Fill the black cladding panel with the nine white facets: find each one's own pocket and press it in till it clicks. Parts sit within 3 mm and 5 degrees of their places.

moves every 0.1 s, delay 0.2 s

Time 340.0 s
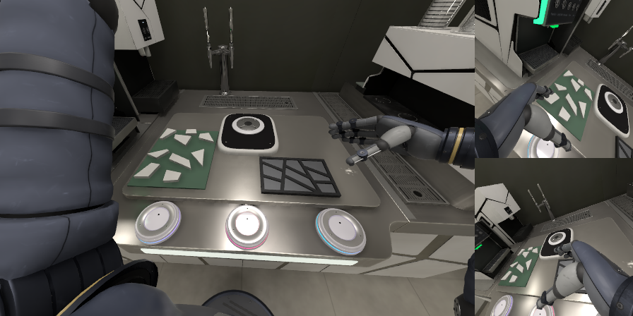C544 R562556315413547513515502599096t515488623i521606624m504606625r487607622l472604602e616603245 L416566315570555545566472431096t515512623i521394624m504394625r487393622l472396602e455501313

hold
R500498500 L500498500
R500492500e500492500 L500492500e500492500
R500484500e500483500 L500483500e500483500
R500476499e500477501 L500476500e501478500
R500472499e501474503 L500473499e503477499
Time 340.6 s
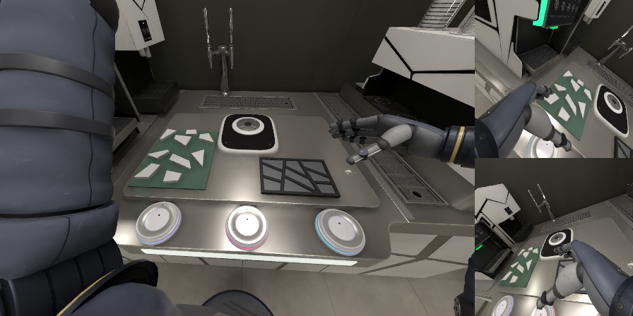C544 R562556315413547513515502599096t515488623i521606624m504606625r487607622l472604602e616602245 L416566315570555545566472431096t515512623i521394624m504394625r487393622l472396602e455501313

R500475500e501476502 L500475499e502477499
R500478500e501478500 L500478500e500478499
R500481500e500480499 L500480500e499479500
R500479500e500479500 L500479500e499479500
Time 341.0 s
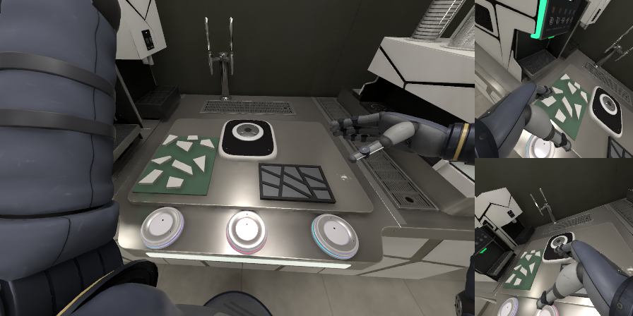C544 R562555315413547513515502599096t515488623i521606624m504606625r487607622l472604602e617601246 L416564315570555545566472431096t515512623i521394624m504394625r487393622l472396602e456500313

R500479500e500479500 L500479500e500479500
R500480500e500480499 L500480500e499479500
R500485500e498484496 L500485500e496481502
Le495489502
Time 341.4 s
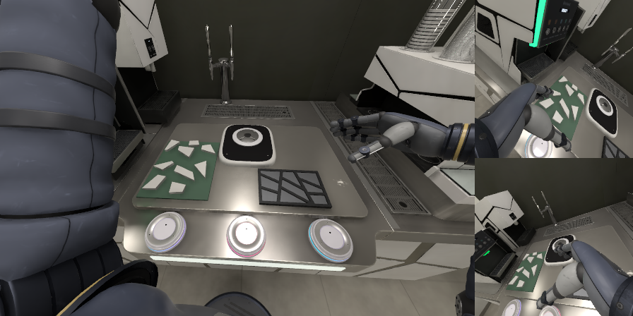C544 R562555315413547513515502599096t515488623i521606624m504606625r487607622l472604602e617601246 L416565315570555545566472431096t515512623i521394624m504394625r487393622l472396602e456500313

hold
hold
hold
hold
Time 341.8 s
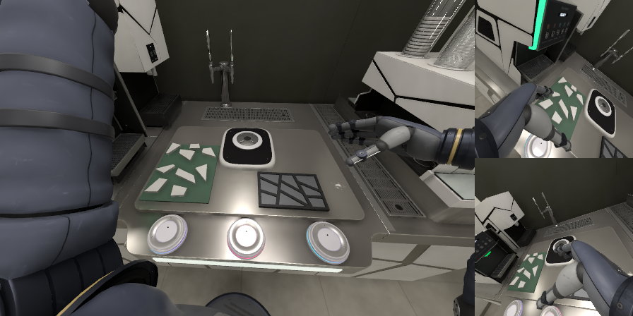C544 R562557315413547513515502599096t515488623i521606624m504606625r487607622l472604602e616603245 L416567315570555545566471431096t515512623i521394624m504394625r487393622l472396602e455501313

R500499499 B500500499
B500500491
B500500474
B500500456
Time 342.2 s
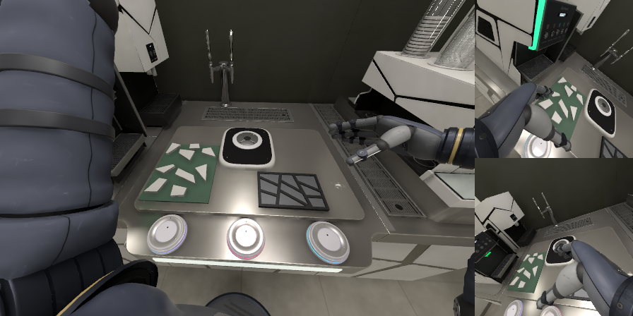C544 R562556315413547513515502599096t515488623i521606624m504606625r487607622l472604602e617603245 L416566315570555545566472431096t515512623i521394624m504394625r487393622l472396602e455501313

R504500499 L503499500 B500500444
B500500442
L502499500 B500500448
B500500462
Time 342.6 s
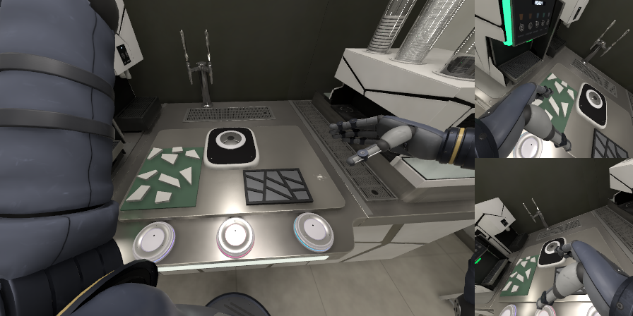C544 R562556315413547513515502599096t515488623i521606624m504606625r487607622l472604602e616603244 L416566315570555545566472431096t515512623i521394624m504394625r487393622l472396602e455501313

B500500481
R496500501 L497501499
L497500499
hold
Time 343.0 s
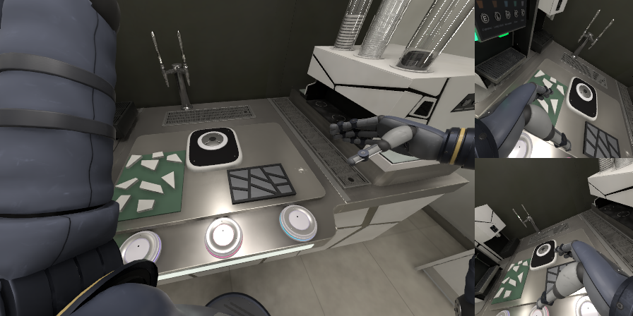C544 R562557315413547513516502599096t515488623i521606624m504606625r487607622l472604602e616603245 L416566315570555545566472431096t515512623i521394624m504394625r487393622l472396602e455501313

hold
hold
hold
Li499500500m500513500r500505501
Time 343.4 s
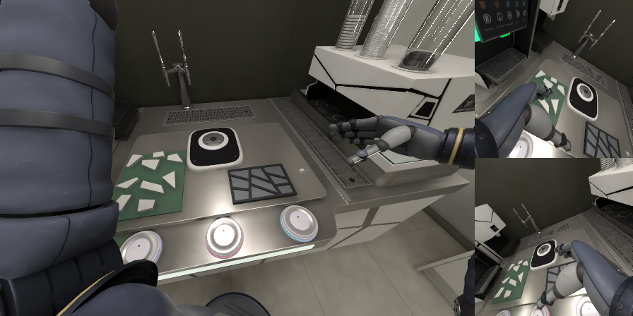C544 R562557315413547513515502599096t515488623i521606624m504606625r487607622l472604602e616603245 L416566315570555545566472431096t515512623i521394624m504394625r487393622l472396602e455501313

Li496500500m500539491r500528499l501515506
Li495500500m501556468r501560478l505546502
Li496500500m502545454r502558452l507563477
Lm502522461r504533448l506546454
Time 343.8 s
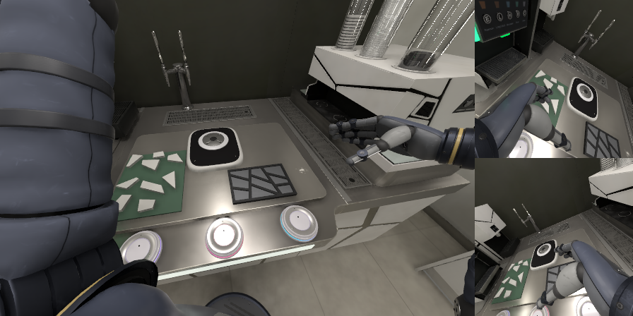C544 R562557315413547513515502599096t515488623i521606624m504606625r487607622l472604602e617603245 L416566315570555545566471431083t515512623i518394624m504435614r486427619l473416609e455501313

Lr502507467l503517460
Ll501500479
Lm500500498r500500498
Lr500500499l501500497
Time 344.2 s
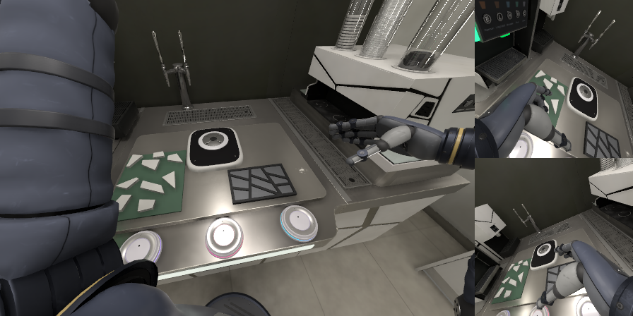C544 R562557315413547513515502599096t515488623i521606624m504606625r487607622l472604602e616603245 L416566315570555545566472431072t515512623i516395624m506456575r490460567l478461563e455501313

L499500500500499500500
L497500500499498500500
L494501501498497501500e501507506
L490501502497495501500e501511510
L487501503497493501500e501513511
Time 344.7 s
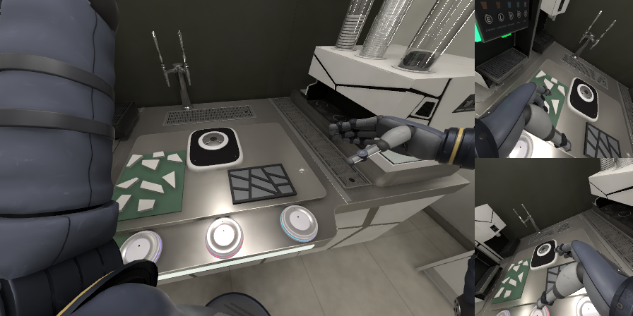C544 R562557315413547513515502599096t515488623i521606624m504606625r487607622l472604602e616603245 L415566315569556546568471432072t515512623i516395624m506456575r490460566l479461560e455502314

L485501504497491501500e501515512
L482501503496490502500e502519514
L480500503496489503500e502522516
L478499505496488503500e502526517
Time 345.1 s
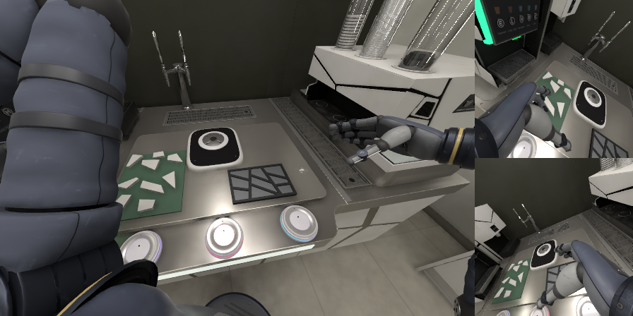C544 R562557315413547513516502599096t515488623i521606624m504606625r487607622l472604602e616603245 L409567316563559550575469442072t515512623i516395624m506456575r490460566l479461560e456509319

L476497506496487504500e501529518
L475496506496486505500e501533518
L474495507497486506500e500536517
L474493508498486507500e499539515
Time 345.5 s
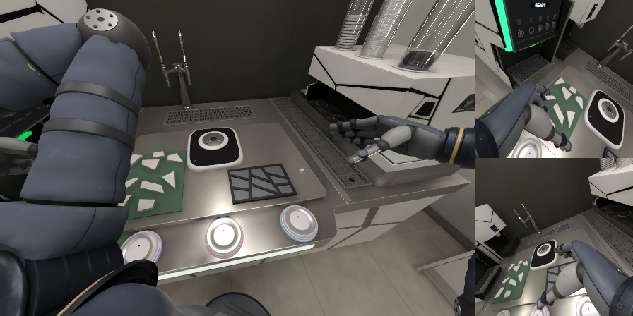C544 R562557315413547513516502599096t515488623i521606624m504606625r487607622l472604602e616603245 L398566319550566556586470458072t515512623i516395624m506456575r490460566l479461560e456521327

L474491509499486507500e497542514
L475489511499487508500e496546513
L477488514500488509500e495548510
L479487516501489509500e495549508
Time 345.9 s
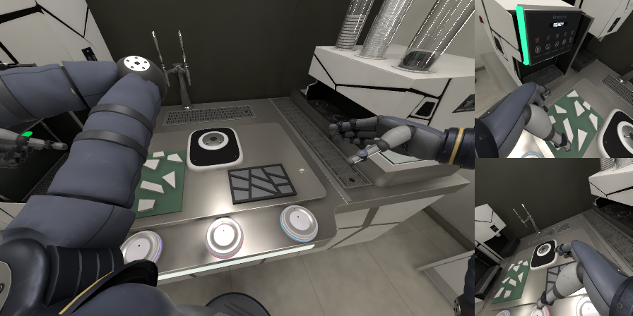C544 R562556315413547513516502599096t515488623i521606624m504606625r487607622l472604602e616603245 L386563322531572563595478478072t515512623i516395624m506456575r490460566l479461560e455539333

L482486519501490509500e491551504
L486487523502493509500e490554501
L490488526502495509500e488554497
L494491529502496509500e486553492
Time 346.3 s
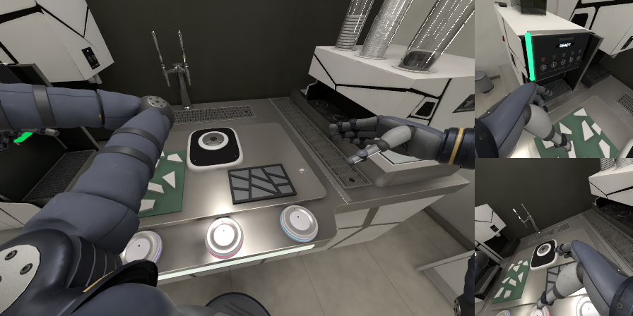C544 R562557315413547513516502599096t515488623i521606624m504606625r487607622l472604602e616603244 L377558330511574566599492492072t515512623i516395624m506456575r490460566l479461560e452561335

L498494531502498508500e486552489
L502499532502500507500e483550485
L505502532501502507500e480548481
L507507532499504507500e478545478
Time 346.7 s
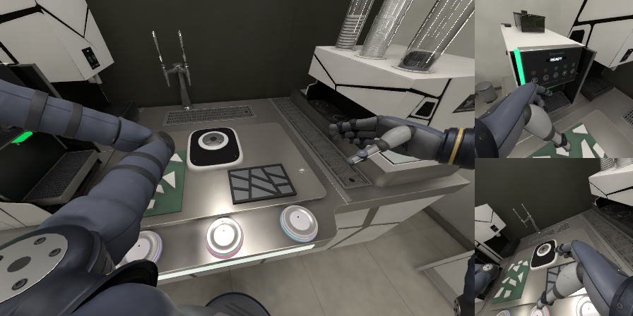C544 R562557315413547513516502599096t515488623i521606624m504606625r487607622l472604602e616603245 L375554343499574568600504496072t515512623i516395624m506456575r490460566l479461560e445583331

L509510530498506508500e476541475
L512514528497508508500e474537472
L513517525496509508500e471533469
L514520523494510507500e470528468
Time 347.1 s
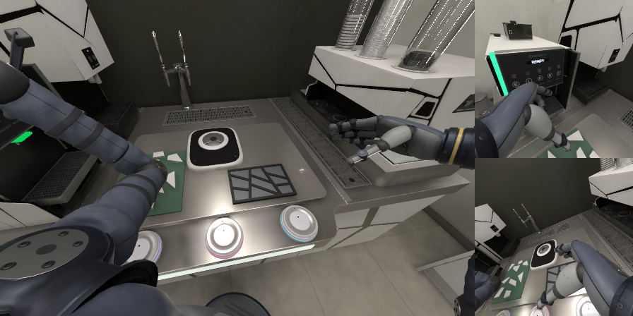C544 R562556315413547513515502599096t515488623i521606624m504606625r487607622l472604602e616603245 L378558356495575566598515490072t515512623i516395624m506456575r490460566l479461560e435601320

L516523520493511507500e470523468
L518527518492512506500e471519467
L518530515491512504500e471514467
L518533512490511503500e472510468
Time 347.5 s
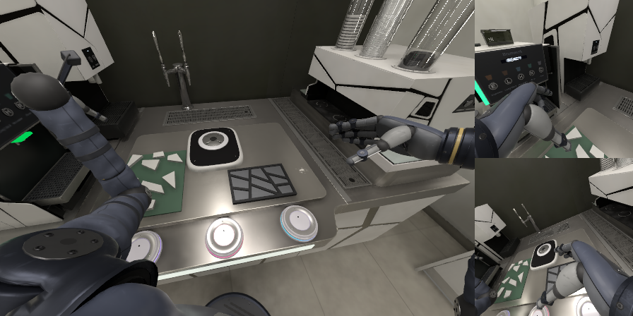C544 R562556315413547513515502599096t515488623i521606624m504606625r487607622l472604602e616603245 L385567366496581559593524473072t515512623i516395624m506456575r490460566l479461560e422611306

L518536508490510502500e474507470
L518538505489510501500e476504472
L516537502489509500500e477501474
L514537499489508499500e479499476
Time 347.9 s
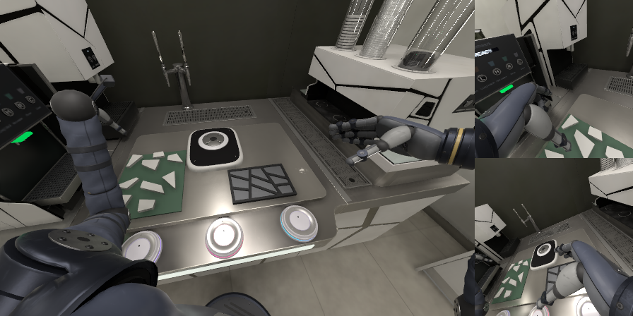C544 R562556315413547513515502599096t515488623i521606624m504606625r487607622l472604602e616603245 L393583370501589546587522456072t515512623i516395624m506456575r490460566l479461560e411614293

L513536496489507498500e481497478
L512534494489506498500e483496480
L510531492490504498500e485495482
L508528491491503498500e487495485
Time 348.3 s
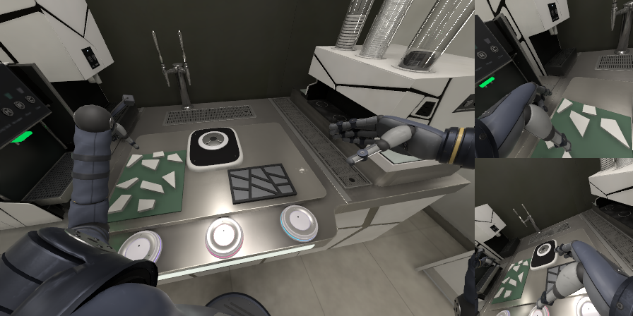C544 R562556315413547513515502599096t515488623i521606624m504606625r487607622l472604602e616603245 L399599369506595531581513443072t515512623i516395624m506456575r490460566l479461560e402613284

L507525491492503498500e489495487
L506521492493503499500e490495490
L504517493494502499500e492495492
L503513494495501499500e495497494
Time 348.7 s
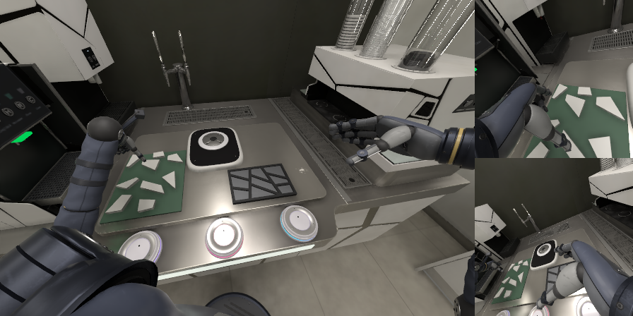C544 R562557315413547513515502599096t515488623i521606624m504606625r487607622l472604602e616603245 L403611365510598518579503438072t515512623i516395624m506456575r490460566l479461560e397611278

L502509496497501499500e497497496
L502505497
L501501499499500500500
hold
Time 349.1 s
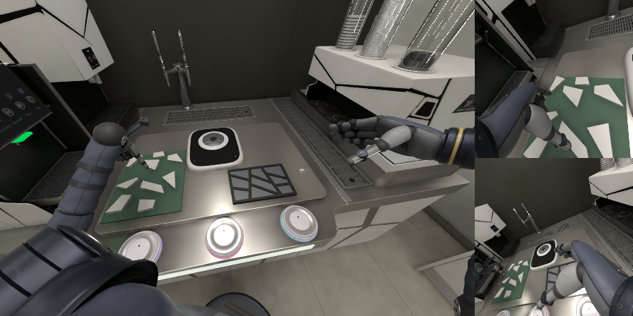C544 R562557315413547513515502599096t515488623i521606624m504606625r487607622l472604602e616603245 L404616362511599512578498437072t515512623i516395624m506456575r490460566l479461560e396611276

hold
L498501499501500499500t500499500i499503501
L486507496504501497500t500491501i499514501
L473515493508502494500t500488501i500516501
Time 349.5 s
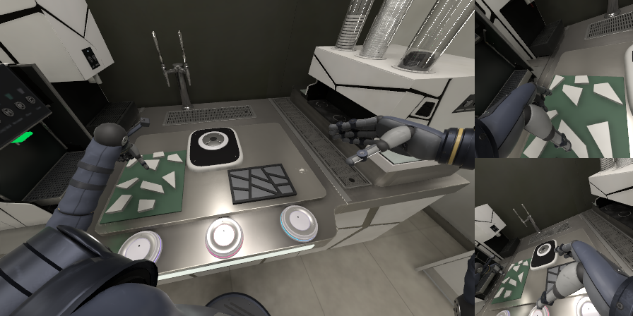C544 R562557315413547513515502599096t515488623i521606624m504606625r487607622l472604602e616603244 L404616362511599511578498437072t515512623i516395624m506456575r490460566l479461560e396611275

L462523490512502491500t500485501i500512500
L457530488514501489500t500487500i500512500
L460538488515501489500t500487500i500506500
L467542490515501489500t500494500i500505500
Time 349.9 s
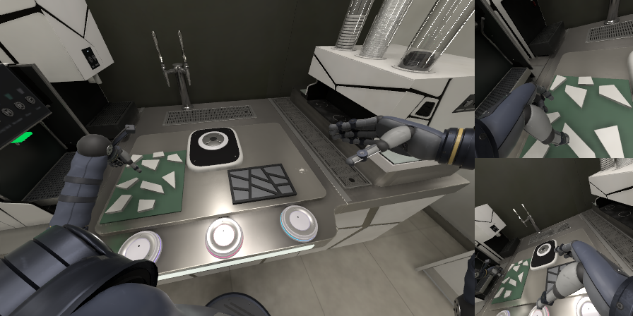C544 R562557315413547513515502599096t515488623i521606624m504606625r487607622l472604602e616603245 L393623360522595523576498435049t515498624i515412625m506456575r490460566l479461560e401620260

L479536493512501491500t500495500i500503500
L490525496509501494500i500504500l500500499
L497512499505500497500t500487499i501514499m500500497r500500498l500500498
L500504500t500498500i500503500m500500499r499500500l500500499
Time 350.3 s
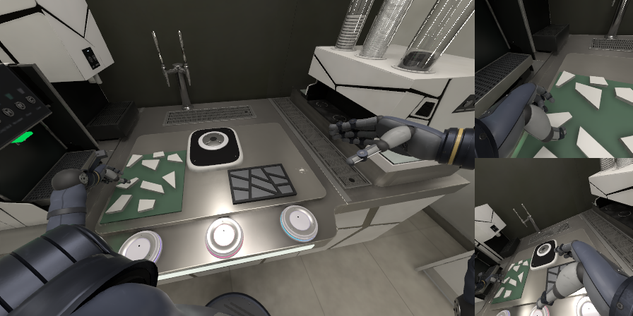C544 R562557315413547513515502599096t515488623i521606624m504606625r487607622l472604602e616603245 L381638357536585539574499433036t515488624i515419625m506456575r490460566l479461560e409626250

Li500497500r500500501
Lm500500502l500500501
Lm500500501
hold
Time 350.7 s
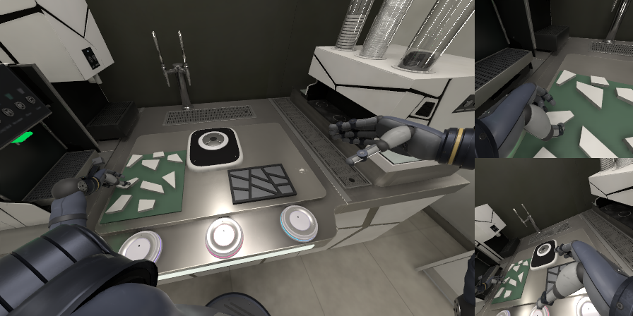C544 R562557315413547513515502599096t515488623i521606624m504606625r487607622l472604602e616603245 L381640357537583542574500433030t515484624i515422625m506456573r490460566l479461559e410627249

L501500500
hold
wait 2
L500506500
L501512500
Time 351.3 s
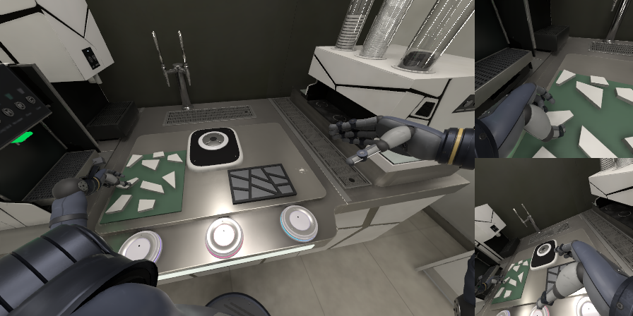C544 R562557315413547513515502599096t515488623i521606624m504606625r487607622l472604602e616603245 L381640357537583542574500433032t515485624i515421625m506456574r490460566l479461560e410627249

L501514499
L500512499
L500509500
L500507500
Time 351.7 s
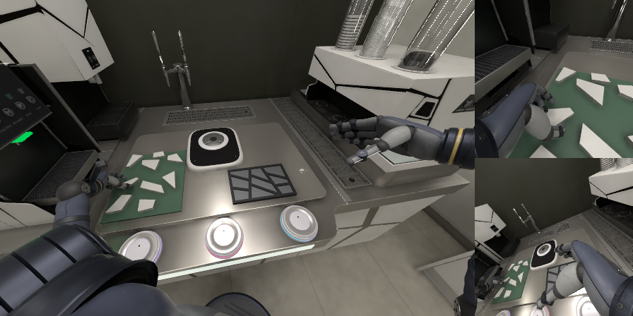C544 R562557315413547513515502599096t515488623i521606624m504606625r487607622l472604602e616603245 L381645357538583542574500433032t515485624i515421625m506456574r490460566l479461560e411628248

L500505500
L500505500
hold
Lt498501500
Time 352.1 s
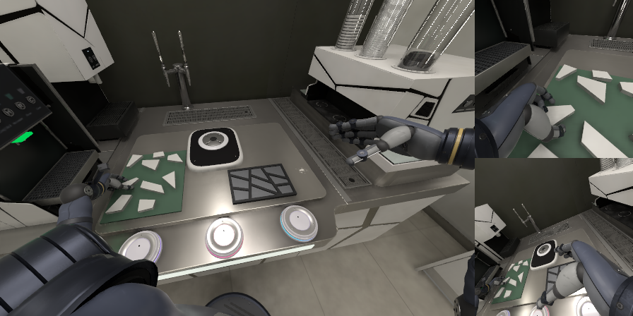C544 R562557315413547513515502599096t515488623i521606624m504606625r487607622l472604602e616603245 L381647357537583542574500433032t516486624i515421625m506456574r490460566l479461560e412628249

Li499500500
hold
L501504500t498496500i499504500
L501502500t499495500i500504500r500500499
L500499500t500490499i501509499m500500497r500500497l500500498
L500499500t500486498i501514498l501500497
L500498500t500487498i501512498m500500497r500500497
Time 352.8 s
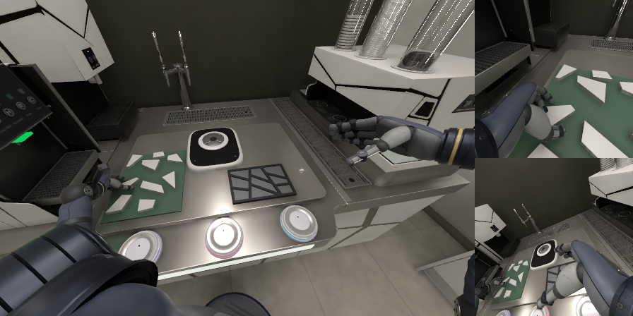C544 R562557315413547513515502599096t515488623i521606624m504606625r487607622l472604602e616603245 L381647357538583542574500433029t516484624i515423625m506456574r490460566l479461560e412628249

L500496500t500490498i501510498m500500497r500500497l501499497
L500492500t500492499i500507499m500500497r500500497
L500486500t500496500i500504500m500500497r500500497l500500498
L500483500t500498500i500502500m500500497r500500497l500500498
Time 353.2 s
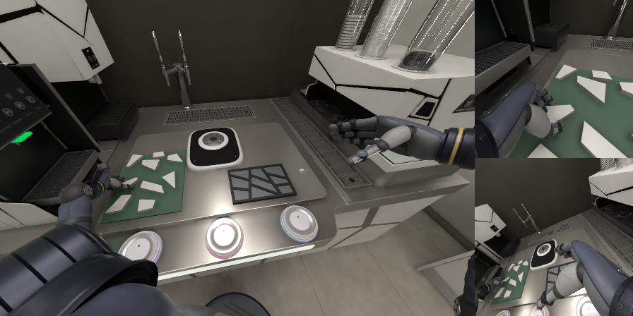C544 R562557315413547513515502599096t515488623i521606624m504606625r487607622l472604602e616603245 L381646357537583542574500433018t515476623i516430624m506456570r490460562l479460556e411628249

L500488500m500500497r500499498
Lt501495499i501505499l500499499
Lr499498500
hold
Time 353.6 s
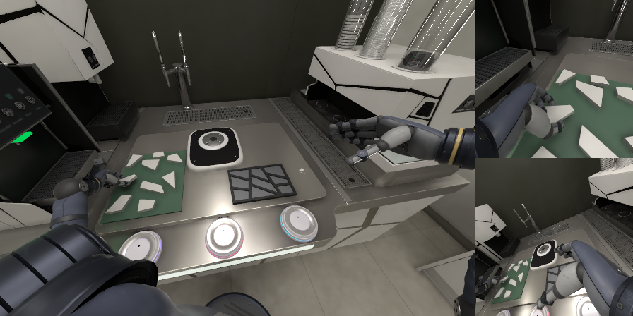C544 R562557315413547513515502599096t515488623i521606624m504606625r487607622l472604602e616603245 L381641357537583542574500433019t515477624i515429625m506456566r491460559l479460553e410627249

L502498500
L509488500499502500500
L519478501499505500500
L534475502498507500500i500506499e492495503
